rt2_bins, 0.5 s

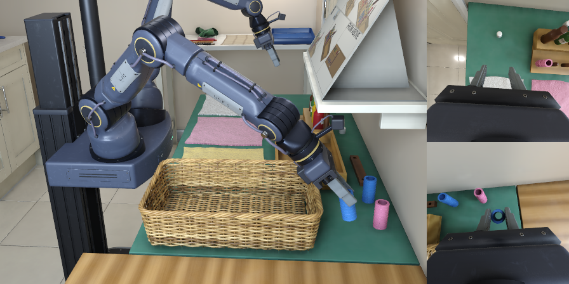R 675 -490 111, 67 0 -75, 0 -100 0, 30. L 522 432 175, 42 0 -91, 0 -100 0, 49. Base. Camera 523 -1398 611, -13 91 -39, 99 12 -4

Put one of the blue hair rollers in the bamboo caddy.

0 104 167 172 128 113 127 194 128 128 128 128 128 128 141 128 128 128
